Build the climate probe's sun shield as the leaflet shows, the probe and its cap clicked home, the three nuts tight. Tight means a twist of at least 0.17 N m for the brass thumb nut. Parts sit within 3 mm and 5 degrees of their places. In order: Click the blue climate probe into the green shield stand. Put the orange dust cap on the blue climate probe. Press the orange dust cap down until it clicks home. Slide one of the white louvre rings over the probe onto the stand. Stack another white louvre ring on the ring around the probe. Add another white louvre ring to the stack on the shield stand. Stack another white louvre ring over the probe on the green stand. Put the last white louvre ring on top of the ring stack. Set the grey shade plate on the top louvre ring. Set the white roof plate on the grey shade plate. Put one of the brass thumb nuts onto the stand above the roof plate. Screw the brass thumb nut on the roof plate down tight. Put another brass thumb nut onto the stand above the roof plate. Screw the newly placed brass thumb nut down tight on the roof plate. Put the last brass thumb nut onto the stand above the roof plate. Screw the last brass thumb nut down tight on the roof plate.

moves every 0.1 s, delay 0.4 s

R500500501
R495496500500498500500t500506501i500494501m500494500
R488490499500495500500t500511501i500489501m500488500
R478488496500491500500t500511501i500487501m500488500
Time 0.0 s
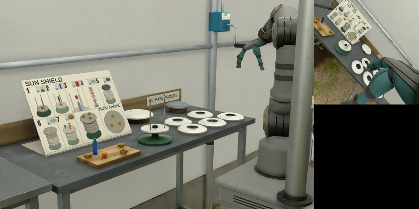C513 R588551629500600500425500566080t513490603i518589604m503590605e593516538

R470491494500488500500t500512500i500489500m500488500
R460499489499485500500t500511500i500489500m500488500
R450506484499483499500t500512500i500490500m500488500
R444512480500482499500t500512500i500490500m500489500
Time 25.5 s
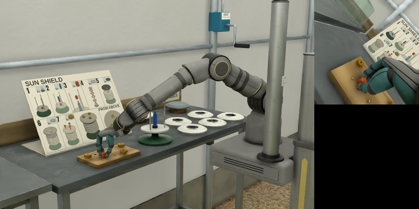C513 R454622586487599508415485551011t513526605i518551606m503547606e551547598

R500498501m500497498
R500491500t501512497
R500481501500501500500
R502471503500503501500
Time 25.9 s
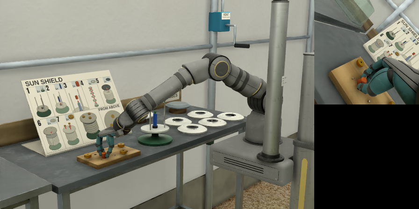C513 R454622586487599508415485551008t513527604i518550605m504546605e551547598

R504463507500505501500
R508454514501508501500
R512447521502510502500
R516445528502511502500
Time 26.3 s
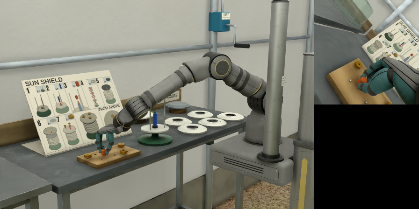C513 R454617586487599508416484552007t512528604i518550605m503545604e552545599

R520448532502511502500t502512496
R522451535501511501500t502514496i499490497m500497499
R525454537501512501500t502515495i499489496m500496499
R527457540501512500500t502516494i499488495
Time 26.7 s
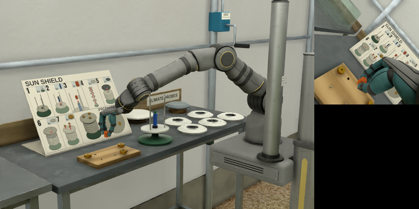C513 R458599593485598511423481561007t512528604i518550605m503545604e558537602

R529460542501512500500i499487495
R531465545500512499500m501496498
R533469547500513499500
R535475549499513499500
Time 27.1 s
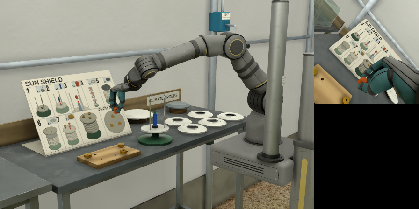C513 R468580608486598515434479572006t513528604i518550605m503545605e567527607

R536481549499513499500
R537489550498512499500
R538497550498512498500
R535507546498512498500
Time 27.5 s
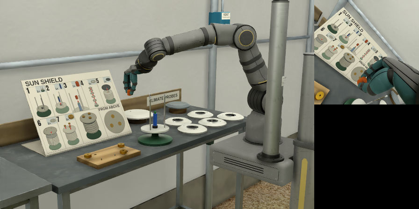C513 R479570623489598516444480581006t513528604i517550605m504545605e577521613

R530516539499511499500
R520521527499509499500
R512520516499507499500
R505513507
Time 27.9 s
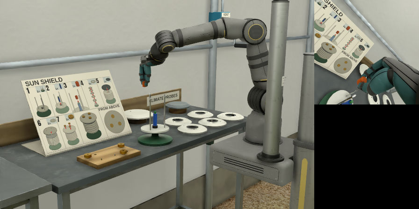C513 R493569642493599515459483589006t513529604i517550606m504544605e587517619

hold
R500501501m500498499
hold
R500500501
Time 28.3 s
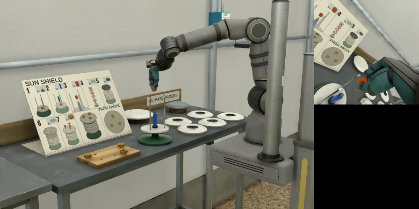C513 R498575647495599515465484593006t513529604i517550606m504544605e589517620

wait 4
R500500502
hold
hold
hold
R502502500497500501500
R503505500495500503500
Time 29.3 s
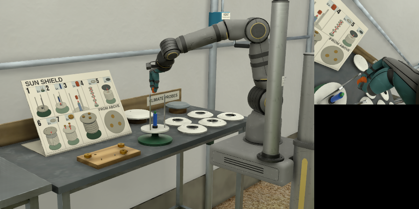C513 R498576648495599515466484593006t513529604i517550606m503544605e588517620

R505513501493500504500
R504521501493500504500
R503530501494500502500
R501534501
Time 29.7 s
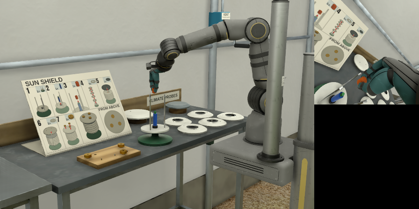C513 R498577647493599511466487593006t513529604i517550606m503544605e589517621

R501532502
R501525501
R501514501
hold
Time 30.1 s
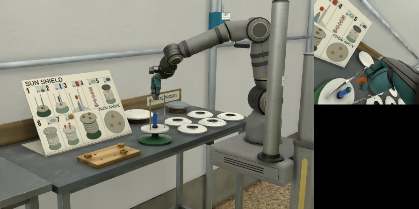C513 R499588647491599505466492594006t513529604i517550606m503544605e589516621

Rt501515495i500486495m500499500
hold
hold
R500501501
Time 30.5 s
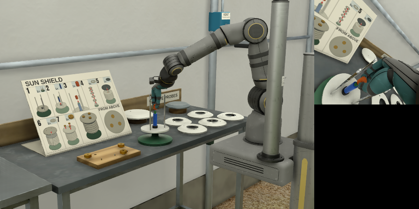C513 R499593647491599505466492594006t513529604i517550606m503544605e587517620

R499503502501500500500
R499506502
R500507501
R500507501t504515495i498488495m500498499
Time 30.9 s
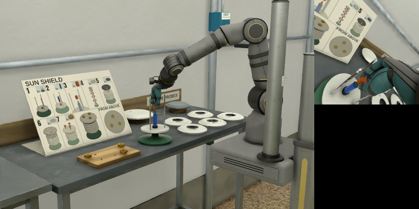C513 R499593647491599505466492594006t511529604i519549606m503545605e587517620

R501507501
R500507501
R501507501
R500506501
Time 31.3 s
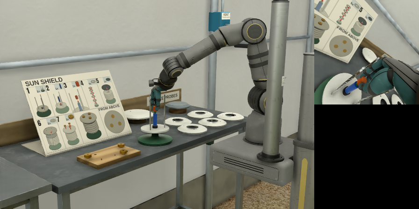C513 R499596648491599506466491594006t511529604i519549606m503545605e586517620

R500507501
R500507501t505515495i498487495
hold
hold
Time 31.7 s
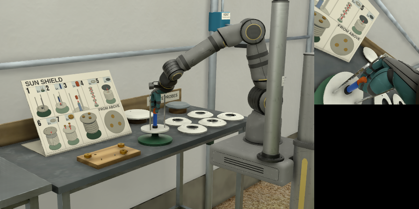C513 R499597648490599506466491594006t511529604i519550605m503545605e585518620

hold
hold
hold
R500506501t504521491i499481491m500498499
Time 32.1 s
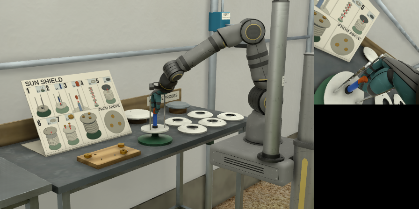C513 R499598647490599506466491594005t512529604i517550606m503544605e584518620

R500508500t504524490i499479491m500497499
R501509500t505524489i497479490
R501507499m501494497
R501508499t510520491
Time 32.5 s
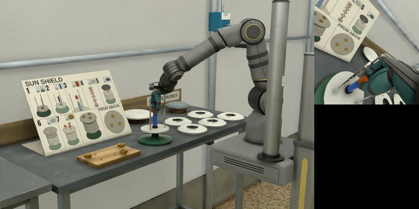C513 R499598647490599506466491594005t513530604i520550606m503544604e584518620

R500509499m501495497
R500510499
R500510499m500498499
Rt504522490i499479492m500497499
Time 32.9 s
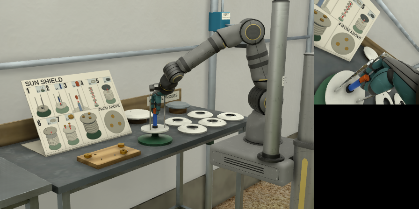C513 R499599647490599506466491594001t510533603i519551606m503542604e584518620

R500510499
R500511500
hold
hold
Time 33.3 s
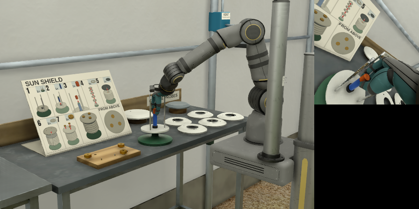C513 R499600647490599506466490594001t512533603i515553606m503540602e584518619

hold
R499502501t502511496i502487496m500499500
R500502501t500499500i500499500m500501500
R500501501i500501500m500502500
